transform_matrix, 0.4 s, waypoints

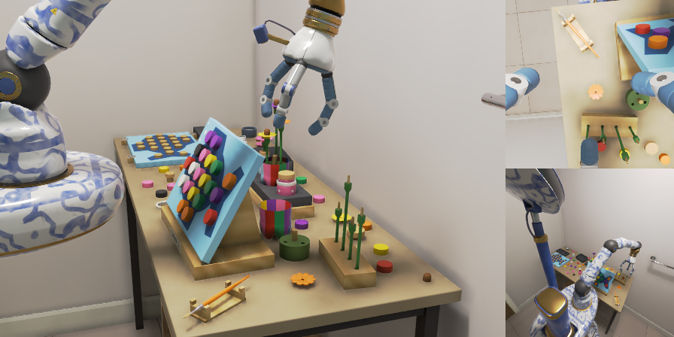R 485 -200 316, -34 2 -94, 56 81 -19, 86, tips 0 -56 147, 42 24 147, -42 24 147. Base. Camera 134 -1101 535, 29 91 -30, 95 -31 -1
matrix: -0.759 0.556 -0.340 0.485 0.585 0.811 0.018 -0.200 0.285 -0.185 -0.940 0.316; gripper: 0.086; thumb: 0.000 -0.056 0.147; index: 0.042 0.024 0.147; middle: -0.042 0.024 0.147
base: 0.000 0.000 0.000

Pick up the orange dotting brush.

matrix: -0.562 0.759 -0.328 0.501 0.792 0.608 0.050 -0.200 0.238 -0.232 -0.943 0.291; gripper: 0.052; thumb: 0.000 -0.041 0.143; index: 0.025 0.014 0.133; middle: -0.024 0.014 0.133
